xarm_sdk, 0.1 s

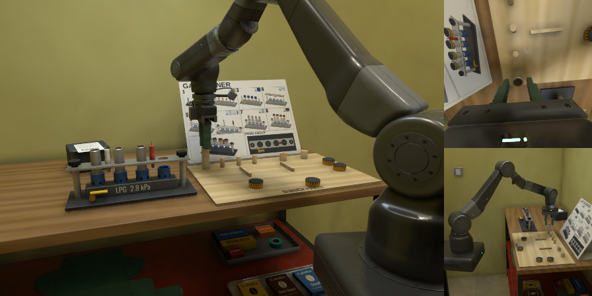R 600 330 90, -1 0 -100, -97 -25 1, 37. Base. Camera -409 337 325, 97 -6 -24, -6 -100 -1
arm.set_servo_cartesian([600.3, 329.9, 89.7, 179.5, 0.1, -75.7])
arm.set_gripper_position(287)
base.move(0.0, 0.0, 0.0)

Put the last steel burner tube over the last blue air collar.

arm.set_servo_cartesian([600.4, 330.4, 74.5, 179.6, 0.2, -75.7])
base.move(0.0, -0.1, 0.0)
